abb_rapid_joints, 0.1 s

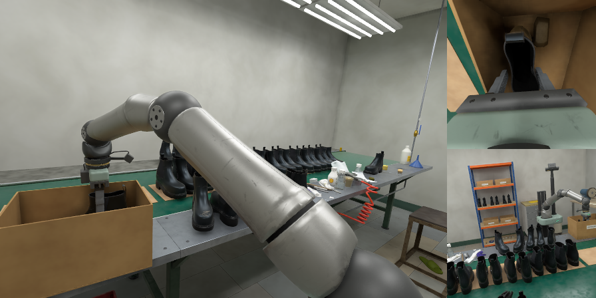R joints -16 55 0 52 -1 71 -71, 709 189 139, 3 0 -100, -100 4 -3, 59. Torso joints 513. Base. Camera -43 270 451, 80 -58 -17, -57 -82 6
MoveAbsJ [-16.0,54.9,0.0,52.1,-0.6,71.2,-71.3], vmax, fine, tool0;
g_MoveTo 59.4;
Set_torso [512.9];
Set_base [0.0,0.0,0.0];

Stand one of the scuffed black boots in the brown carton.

MoveAbsJ [-16.0,54.9,0.0,51.6,-0.6,71.8,-71.3], vmax, fine, tool0;
g_MoveTo 66.3;
Set_base [0.0,-0.1,0.0];
